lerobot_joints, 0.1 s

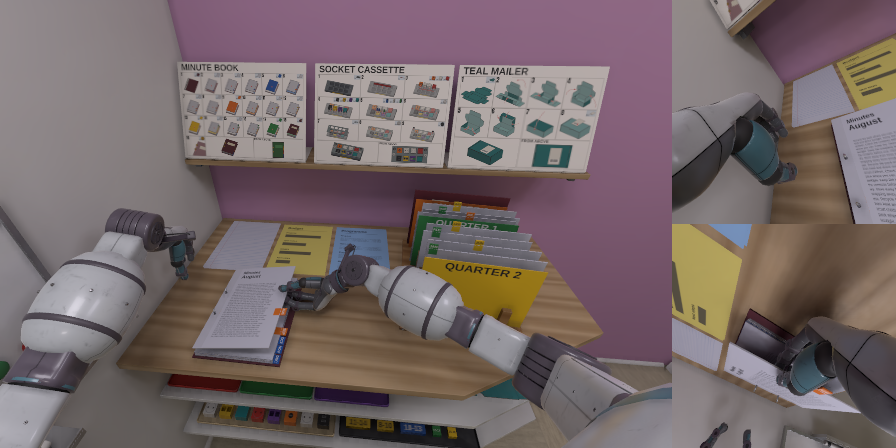R joints 37 41 -37 86 86 -49 131, 758 -179 69, 53 85 -1, -4 1 -100, 0, tips 21 49 153, 34 66 154, 8 67 154. L joints 60 14 -37 72 25 -69 19, 896 65 157, 6 -2 -100, -98 20 -6, 52, tips 21 -22 153, 30 -94 154, 6 -94 154. Torso joints 556. Base. Head -26 34. Camera 125 -39 735, 75 -36 -56, -44 -90 0
{"right_j1.pos": 37.0, "right_j2.pos": 40.8, "right_j3.pos": -36.5, "right_j4.pos": 85.6, "right_j5.pos": 85.8, "right_j6.pos": -48.8, "right_j7.pos": 131.1, "right_grip.pos": 0, "right_thumb_x.pos": 21.1, "right_thumb_y.pos": 48.7, "right_thumb_z.pos": 152.6, "right_index_x.pos": 33.5, "right_index_y.pos": 66.0, "right_index_z.pos": 154.1, "right_middle_x.pos": 8.0, "right_middle_y.pos": 66.9, "right_middle_z.pos": 153.7, "left_j1.pos": 59.6, "left_j2.pos": 14.2, "left_j3.pos": -36.8, "left_j4.pos": 72.1, "left_j5.pos": 25.1, "left_j6.pos": -69.0, "left_j7.pos": 19.3, "left_grip.pos": 43, "left_thumb_x.pos": 21.4, "left_thumb_y.pos": -22.1, "left_thumb_z.pos": 153.2, "left_index_x.pos": 29.7, "left_index_y.pos": -94.0, "left_index_z.pos": 154.3, "left_middle_x.pos": 5.5, "left_middle_y.pos": -94.5, "left_middle_z.pos": 154.0, "t1.pos": 555.9, "forward.pos": 0.0, "left.pos": 0.0, "turn_left.pos": 0.0, "pan.pos": -25.9, "tilt.pos": 34.0}

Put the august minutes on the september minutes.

{"right_j1.pos": 38.3, "right_j2.pos": 41.0, "right_j3.pos": -38.0, "right_j4.pos": 85.8, "right_j5.pos": 83.4, "right_j6.pos": -50.1, "right_j7.pos": 134.1, "right_grip.pos": 0, "right_thumb_x.pos": 24.6, "right_thumb_y.pos": 73.7, "right_thumb_z.pos": 142.0, "right_index_x.pos": 31.2, "right_index_y.pos": 55.6, "right_index_z.pos": 149.9, "right_middle_x.pos": 7.3, "right_middle_y.pos": 54.2, "right_middle_z.pos": 147.7, "left_j1.pos": 59.6, "left_j2.pos": 14.2, "left_j3.pos": -36.8, "left_j4.pos": 72.1, "left_j5.pos": 25.1, "left_j6.pos": -69.0, "left_j7.pos": 19.3, "left_grip.pos": 44, "left_thumb_x.pos": 21.2, "left_thumb_y.pos": -22.1, "left_thumb_z.pos": 153.1, "left_index_x.pos": 29.6, "left_index_y.pos": -94.0, "left_index_z.pos": 154.3, "left_middle_x.pos": 5.8, "left_middle_y.pos": -94.1, "left_middle_z.pos": 154.5, "t1.pos": 555.9, "forward.pos": 0.0, "left.pos": 0.0, "turn_left.pos": 0.0, "pan.pos": -25.9, "tilt.pos": 34.0}
